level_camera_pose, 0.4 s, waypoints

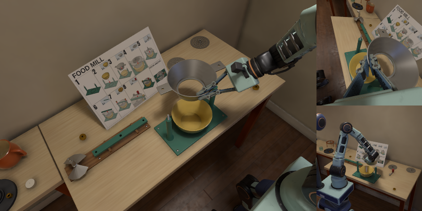R 113 618 467, -76 65 2, -37 -46 80, 4. Base. Camera 850, -7 82 57, 100 8 0
R528654367424565502463454580004 B500500500

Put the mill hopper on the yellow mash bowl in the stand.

R533659354425565486447453571000
